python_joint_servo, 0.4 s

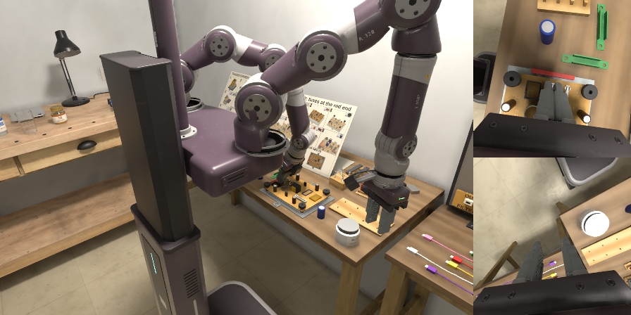R joints 52 50 -5 136 -38 -1 5, 238 -416 157, 0 1 -100, 32 95 1, 33. L joints -42 58 40 68 -33 36 -18, 349 26 37, 0 43 -90, 100 -1 0, 5. Torso joints 821. Base. Camera -385 -696 678, 52 71 -47, 79 -61 -5
right.servo_j([0.914, 0.879, -0.090, 2.373, -0.671, -0.018, 0.082])
right.gripper.move(0.033)
left.servo_j([-0.731, 1.009, 0.694, 1.193, -0.578, 0.636, -0.314])
left.gripper.move(0.005)
torso.move(0.821)
base.move(0.000, 0.000, 0.000)

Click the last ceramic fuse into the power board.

left.servo_j([-0.727, 0.967, 0.706, 1.225, -0.581, 0.623, -0.313])
left.gripper.move(0.000)
